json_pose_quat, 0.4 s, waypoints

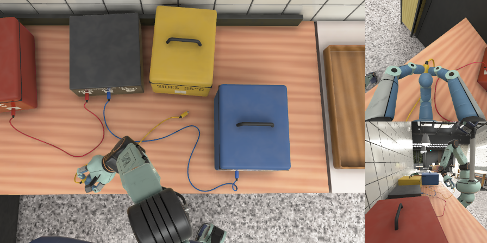R 121 469 115, -55 49 -68, 66 75 1, 13, tips 0 -12 139, 3 10 144, 18 -11 96. Base. Camera 249 185 1192, 17 6 -98, 41 -91 2
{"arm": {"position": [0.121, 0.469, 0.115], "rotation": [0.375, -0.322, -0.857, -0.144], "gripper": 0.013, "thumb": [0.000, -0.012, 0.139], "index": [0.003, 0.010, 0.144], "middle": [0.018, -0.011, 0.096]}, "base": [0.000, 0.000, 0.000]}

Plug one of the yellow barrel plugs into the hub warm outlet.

{"arm": {"position": [0.171, 0.429, 0.040], "rotation": [0.395, -0.171, -0.898, -0.086], "gripper": 0.000, "thumb": [0.000, -0.002, 0.132], "index": [-0.001, -0.006, 0.138], "middle": [0.018, -0.011, 0.095]}}
